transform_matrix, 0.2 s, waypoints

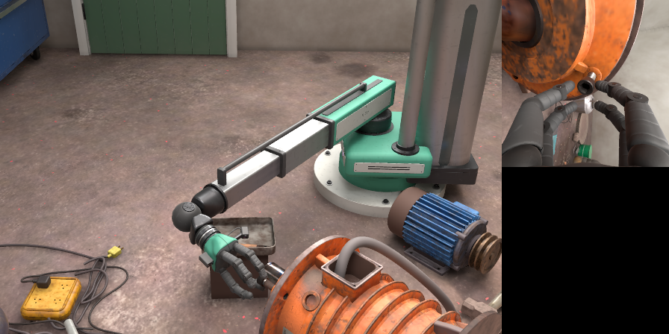R 409 901 279, -71 66 -25, -11 25 96, 29, tips 19 -23 147, 18 22 146, -18 22 146, -18 -21 146. Camera 349 1907 1184, 6 -86 -51, -100 -6 -1
matrix: -0.698 -0.112 -0.707 0.409 -0.709 0.247 0.660 0.901 0.101 0.963 -0.252 0.279; gripper: 0.029; thumb: 0.019 -0.023 0.147; index: 0.018 0.022 0.146; middle: -0.018 0.022 0.146; ring: -0.018 -0.021 0.146

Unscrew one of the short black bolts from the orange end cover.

matrix: -0.692 0.181 -0.699 0.408 -0.519 0.548 0.656 0.898 0.501 0.817 -0.285 0.273; thumb: 0.019 -0.024 0.147; ring: -0.018 -0.022 0.146
